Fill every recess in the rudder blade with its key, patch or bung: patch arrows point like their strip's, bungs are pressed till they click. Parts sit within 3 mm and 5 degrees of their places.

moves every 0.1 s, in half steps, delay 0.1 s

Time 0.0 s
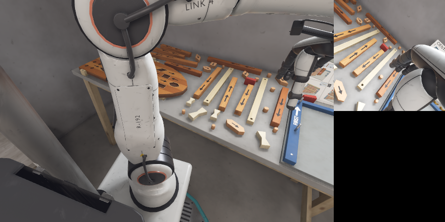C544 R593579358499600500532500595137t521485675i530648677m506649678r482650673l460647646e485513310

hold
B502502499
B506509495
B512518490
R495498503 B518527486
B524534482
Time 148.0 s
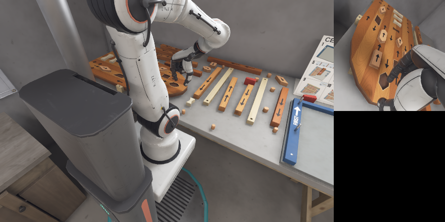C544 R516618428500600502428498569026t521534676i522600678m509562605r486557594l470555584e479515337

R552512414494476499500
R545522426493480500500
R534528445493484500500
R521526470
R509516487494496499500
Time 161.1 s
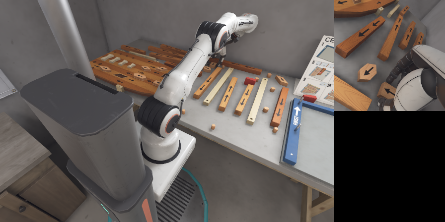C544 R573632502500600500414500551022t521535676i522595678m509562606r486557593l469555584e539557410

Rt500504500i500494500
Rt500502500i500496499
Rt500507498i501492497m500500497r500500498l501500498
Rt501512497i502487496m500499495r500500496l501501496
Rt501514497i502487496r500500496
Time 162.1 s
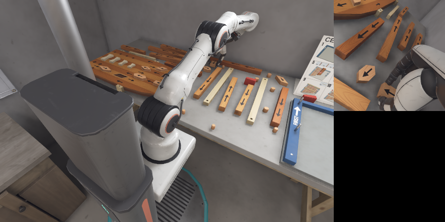C544 R573628502500600500414500551017t521537676i522589678m510561597r486558586l470557578e539557410

R473440484500514500500i502487496m500500496r500501496l500501497
R460456478500522500500m500500496l500501497
R451478475500528500500m500501497r499502498
R447492472500532500500
R442496468500534500500m499502498r499502498
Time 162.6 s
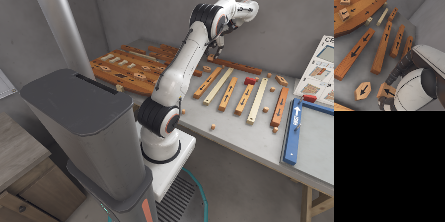C544 R567616499500600500421500561017t521537676i522589678m510562591r486559581l469559573e530540400

R435496466501536502500
R432498465503538501500
R434498464502538499500
R434496464500538500500
R433496467500536500500
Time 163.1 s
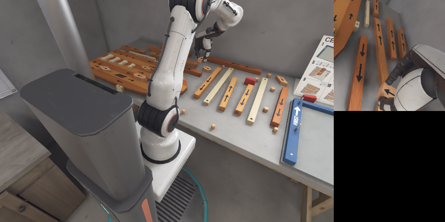C544 R548616490500600500450500587018t521537676i522589678m509564589r485561580l469559572e513522382

R435498466500536500500
R435498466502538499500
R432496465502538499500
R433496467500536500500
R440498470500534500500
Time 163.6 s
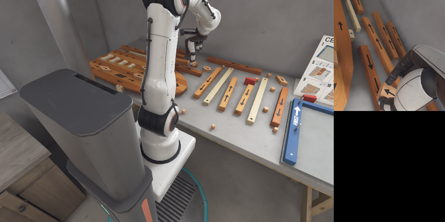C544 R532616482500600500481500598018t521537676i522589678m509564589r485561580l469559572e497514363

R445498469500532500500
R448498471498530501500
R451498475498528501500
R454498477500526500500
R454498477500526500500
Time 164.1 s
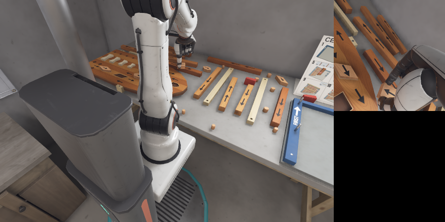C544 R515616474500600500514500599018t521537676i522589678m509564589r485561579l469559572e490513347

R455500479498526501500
R454500477498526501500
R452500474498528501500
R448500471498530501500
R451508475498530501500
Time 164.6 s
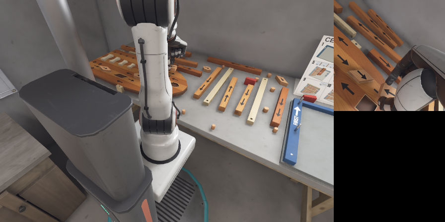C544 R501616468500600500539500592018t521537676i522589678m509564589r485561579l469559572e490514338

R455516479498526501500
R471520485498518501500
R487516494498508501500
R496510498
hold
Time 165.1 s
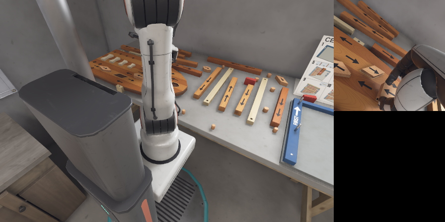C544 R492619463501600501556499583018t521537676i522589678m509564589r485561579l469559572e492514339

R501500497498500501500
R502500499
Rt502515497i501488497
hold
R503498498
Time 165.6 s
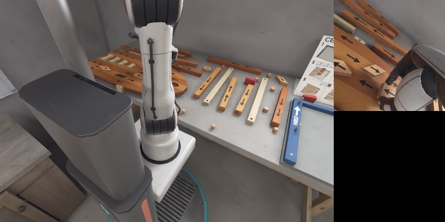C544 R492620463500600500557500582018t521537676i522589678m509564589r485561579l469559572e492514339

R505500497
R508500495
R511500495
R511498495
R507498496
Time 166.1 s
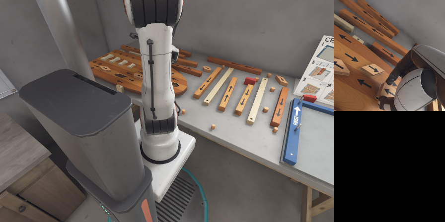C544 R493620463500600500557500582018t522538676i521590678m509564589r485561579l469559572e492514339

hold
R502500499
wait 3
R502498499
R504500500
hold
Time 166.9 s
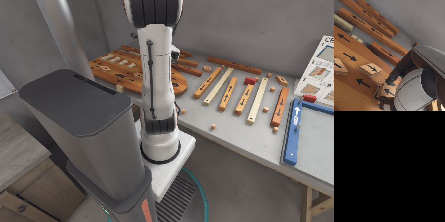C544 R494620462500600500557500582018t522538676i521590678m509564589r485561579l469559572e492514338

hold
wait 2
R501502497t500513497i502486496
R501506497502498499500
R501508497
R499508498500498500500
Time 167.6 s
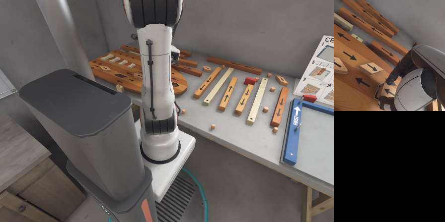C544 R494621462500600500556500583018t521538676i521590678m509564589r485561579l469559572e492514338

R500506500
R502504499
R502504499
R501504497
R501504497
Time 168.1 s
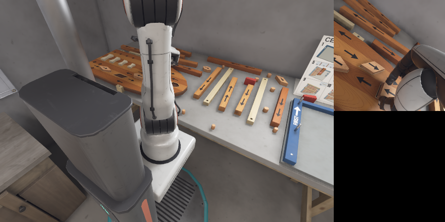C544 R494623462500600500556500583018t521538676i521590678m509564589r485561579l469559572e492514339

R502504499
R502506499
R503506498
hold
R502498499
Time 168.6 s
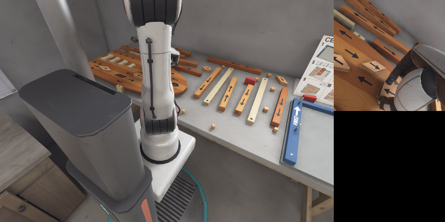C544 R494624462500600500555500583018t522538676i522590678m509564589r485561579l469559572e492514340

hold
hold
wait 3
R502500496
hold
R502500499
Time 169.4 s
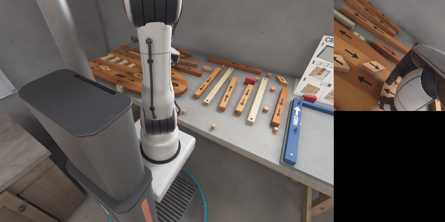C544 R494624462500600500556500583018t522538676i522590678m509564589r485561579l469559572e492514340

hold
hold
R501502497
hold
hold
